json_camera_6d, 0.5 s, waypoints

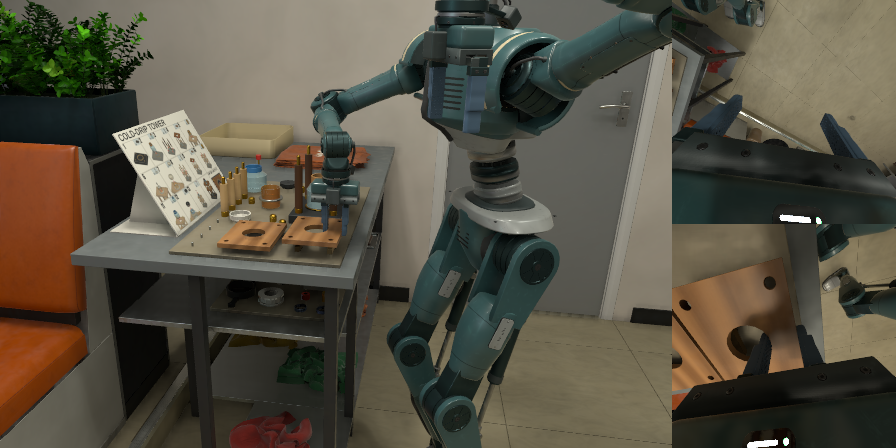R -2 13 1358, -1 94 34, 99 7 -15, 35. L 164 -151 784, -2 94 34, 23 33 -91, 110. Base. Camera 534, 2 -94 -34
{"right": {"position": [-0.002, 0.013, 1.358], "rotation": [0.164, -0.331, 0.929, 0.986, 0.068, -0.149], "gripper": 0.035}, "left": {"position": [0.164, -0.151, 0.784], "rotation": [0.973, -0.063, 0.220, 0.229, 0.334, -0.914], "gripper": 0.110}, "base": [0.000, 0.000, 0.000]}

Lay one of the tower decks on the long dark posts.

{"right": {"position": [0.001, -0.164, 1.293], "rotation": [0.168, -0.331, 0.929, 0.986, 0.072, -0.153], "gripper": 0.000}, "left": {"position": [0.164, -0.151, 0.784], "rotation": [0.973, -0.063, 0.221, 0.229, 0.334, -0.914], "gripper": 0.110}, "base": [0.000, 0.000, 0.000]}
